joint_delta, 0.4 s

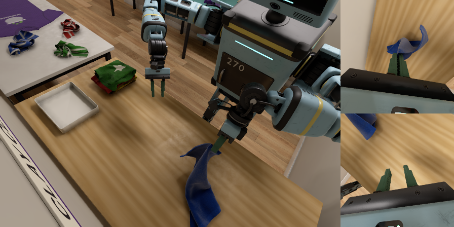R joints 126 70 -124 127 -98 39 -171, 434 -231 227, 37 45 -81, 77 -64 -1, 33. L joints 119 35 -97 108 77 -80 -5, 521 132 310, 41 -1 -91, -90 -18 -41, 3. Torso joints 484. Base. Camera 874 183 844, -50 -37 -78, -68 72 10

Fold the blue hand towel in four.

L500500500500500500500502 B500500500
